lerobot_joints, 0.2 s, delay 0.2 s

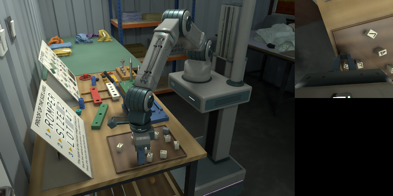R joints -38 56 3 69 -4 54 55, 555 415 33, 1 0 -100, -22 -98 0, 21. Torso joints 479. Base. Camera 760 981 569, -34 -82 -46, -92 39 -1
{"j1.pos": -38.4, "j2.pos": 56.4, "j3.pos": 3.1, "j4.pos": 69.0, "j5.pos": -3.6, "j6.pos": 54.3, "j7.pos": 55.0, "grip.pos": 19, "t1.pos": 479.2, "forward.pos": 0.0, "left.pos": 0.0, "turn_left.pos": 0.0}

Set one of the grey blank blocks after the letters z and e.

{"j1.pos": -38.0, "j2.pos": 55.1, "j3.pos": 3.3, "j4.pos": 69.3, "j5.pos": -3.2, "j6.pos": 55.6, "j7.pos": 54.8, "grip.pos": 0, "t1.pos": 479.2, "forward.pos": 0.0, "left.pos": 0.0, "turn_left.pos": 0.0}
